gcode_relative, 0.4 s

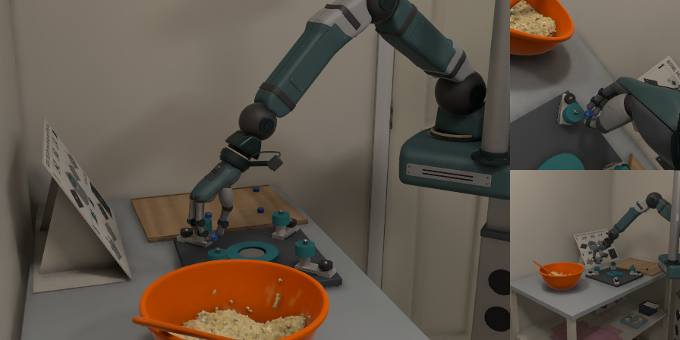R 388 558 109, -1 -2 -100, 52 85 -2, 12, tips 15 33 124, 24 62 125, 7 59 126. Base. Camera -313 1590 606, 48 -83 -28, -86 -50 0

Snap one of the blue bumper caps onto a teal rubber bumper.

G91 G1 X-12.9 Y7.1 Z-0.4 A-0.2 B-0.1 C1.5 S0.0
